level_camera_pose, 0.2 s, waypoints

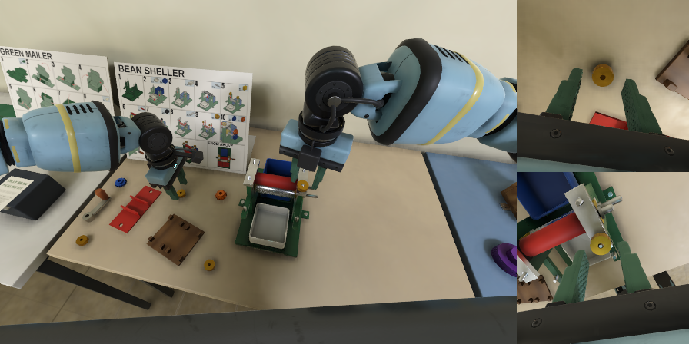R 97 351 272, 0 100 0, 91 0 -41, 34. L -232 512 362, 0 100 0, -21 0 -98, 46. Base. Head -3 50. Camera 1349, 0 77 64, 100 0 0
R524588318500600500591500459034 L442628340500600500479500402046 B500500500 E500500

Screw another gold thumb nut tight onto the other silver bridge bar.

R525586316500600500600500496037 L442633340500600501479501402046
